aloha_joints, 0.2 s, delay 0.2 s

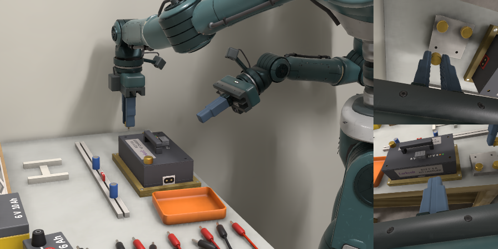R joints -1 25 -47 118 13 -35 3, 362 29 99, 56 68 -47, 78 -63 1, 0. L joints 63 2 -75 48 -119 81 89, 553 27 62, 1 -1 -100, -70 71 -1, 16. Torso joints 508. Base. Camera -40 1138 451, 35 -89 -30, -93 -38 3
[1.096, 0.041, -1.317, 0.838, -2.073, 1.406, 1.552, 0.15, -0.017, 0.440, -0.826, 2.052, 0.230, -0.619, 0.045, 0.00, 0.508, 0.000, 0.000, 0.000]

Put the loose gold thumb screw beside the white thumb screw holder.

[1.075, 0.020, -1.327, 0.793, -2.082, 1.370, 1.539, 0.07, -0.017, 0.440, -0.826, 2.052, 0.230, -0.619, 0.045, 0.00, 0.508, 0.000, 0.000, 0.000]
